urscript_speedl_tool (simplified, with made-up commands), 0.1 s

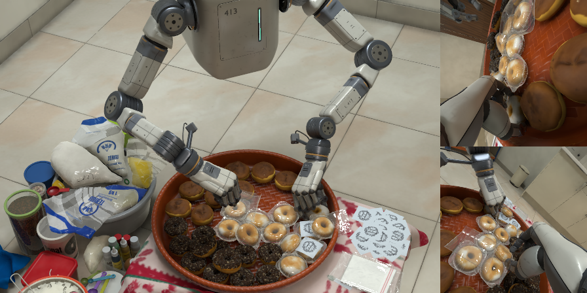R -39 1351 1259, 16 99 -4, 95 -17 -27, 5, tips 15 32 124, 16 61 125, 6 44 74, -10 40 66, -21 39 60. L 186 1448 1305, 34 87 -37, 75 0 67, 35, tips 15 -12 124, 15 -81 125, 6 -44 74, -10 -40 66, -22 -39 60. Camera 1472, -3 68 73, 100 4 0

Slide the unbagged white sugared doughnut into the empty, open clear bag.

right: speedl(in_tool([0.000, 0.000, 0.000, 0.00, 0.00, 0.00]), a=5)
right: rq_move(242)
right: set_thumb([0.000, 0.000, 0.000])
right: set_index([0.000, 0.000, 0.000])
right: set_middle([0.000, 0.000, 0.000])
right: set_ring([0.000, 0.000, 0.000])
right: set_little([0.000, 0.000, 0.000])
left: speedl(in_tool([-0.008, 0.007, 0.003, -0.08, 0.00, -0.13]), a=5)
left: rq_move(175)
left: set_thumb([0.000, 0.000, 0.000])
left: set_index([0.001, 0.015, -0.001])
left: set_middle([0.000, 0.000, 0.000])
left: set_ring([0.000, 0.000, 0.000])
left: set_little([0.000, 0.000, 0.000])
